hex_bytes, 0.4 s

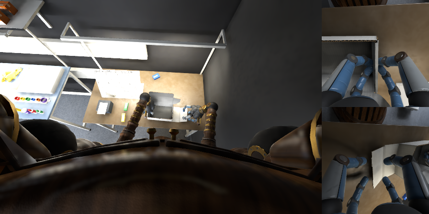R 247 1066 333, -49 87 6, -52 -34 78, 75, tips 0 -48 178, 46 0 178, 0 46 178, -46 0 178. L -116 1070 382, 1 100 1, -78 1 -63, 16, tips 0 20 171, 17 -4 171, 5 -16 170, -16 5 169. Base. Head 2 69. Camera 1111, 0 93 36, 100 0 0

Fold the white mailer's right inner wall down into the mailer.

9499429287F38157ECA2C80081280481480080480081C8047DF8008058048047FD800800800FE7800800800800800800800800800800800800800800800800800
